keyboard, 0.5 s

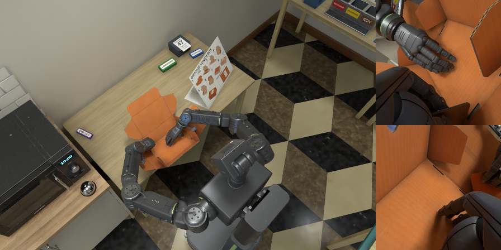R -107 1645 805, -2 100 -1, -78 -2 -63, 81, tips 13 -14 102, 18 88 105, 3 95 104, -11 90 102, -24 88 86. L -257 1591 733, -18 96 23, -79 0 -61, 0, tips 12 -31 104, 18 -42 104, 3 -42 105, -11 -42 102, -23 -41 92. Base. Camera 2437, -2 87 48, 100 2 0

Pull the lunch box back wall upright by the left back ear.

R> x8 thumb 0 3 1 index 0 1 -1 middle 0 -4 1
